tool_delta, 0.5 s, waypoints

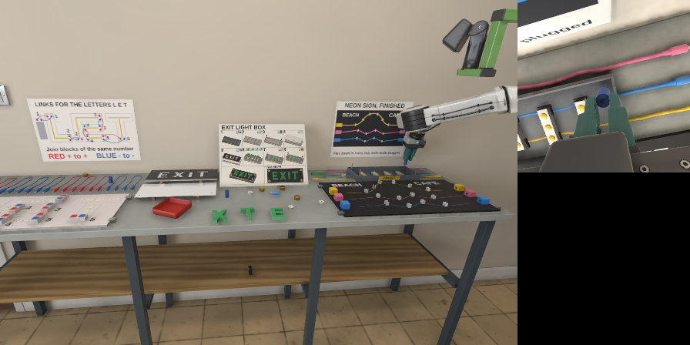R 799 447 1415, -2 98 21, 100 1 5, 15. Base. Camera 537, 1 36 93, 100 -2 0

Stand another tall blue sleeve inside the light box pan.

R493500535500500501485 B500500500
